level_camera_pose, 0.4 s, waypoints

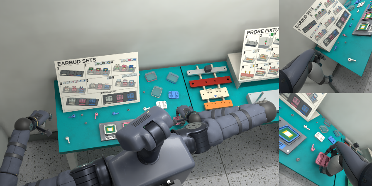R 333 1612 804, 0 100 -1, -24 1 97, 27, tips 15 17 124, 16 75 125, 6 44 67, -10 42 59, -21 40 54. L -337 1531 705, 0 100 1, -33 1 -94, 40, tips 15 -9 124, 15 -85 125, 6 -43 74, -10 -40 66, -21 -39 60. Base. Camera 1659, 6 86 51, 100 -7 0
R583903451500600499476501597027t500500500i500500500m500500500r500500500l500500500 L416883426500600501467501406040t500500500i500500500m500500500r500500500l500500500 B500500500

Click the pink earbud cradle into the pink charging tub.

R547900451499600494479505598012t500506499i501494499 Li500501500
